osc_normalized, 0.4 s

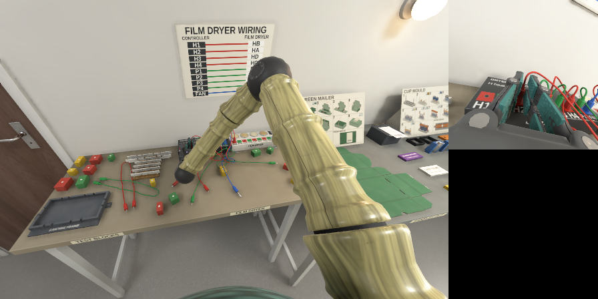R 886 -72 80, 97 -26 -3, -26 -97 0, 13. Base. Head -17 38. Camera 134 -25 609, 75 -23 -62, -29 -96 0

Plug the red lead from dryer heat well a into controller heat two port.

[0.001, -0.002, -0.005, 0.000, 0.000, 0.000, 0.51, 0.000, 0.000, 0.000, 0.000, 0.000]
